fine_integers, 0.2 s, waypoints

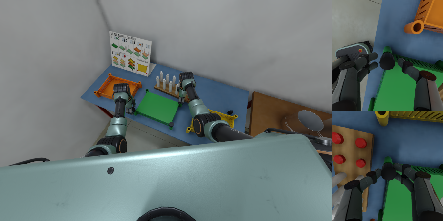R 565 -177 95, -1 -1 -100, -95 32 1, 24, tips 0 -21 145, 12 20 146, -12 19 146. L 524 197 93, 0 0 -100, 96 -29 0, 43, tips 0 31 145, 12 -30 146, -12 -30 147. Base. Camera 116 -6 828, 45 -5 -89, -11 -99 0
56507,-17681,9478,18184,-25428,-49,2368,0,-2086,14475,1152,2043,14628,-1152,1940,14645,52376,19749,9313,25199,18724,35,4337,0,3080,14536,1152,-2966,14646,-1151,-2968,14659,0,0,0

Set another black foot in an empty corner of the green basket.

56398,-17895,9347,6685,-30625,133,975,0,-1143,14185,1152,1252,14423,-1152,1253,14391,52459,19778,9383,25237,18686,43,4285,0,3088,14533,1152,-2974,14640,-1152,-2966,14652,-20,8,13
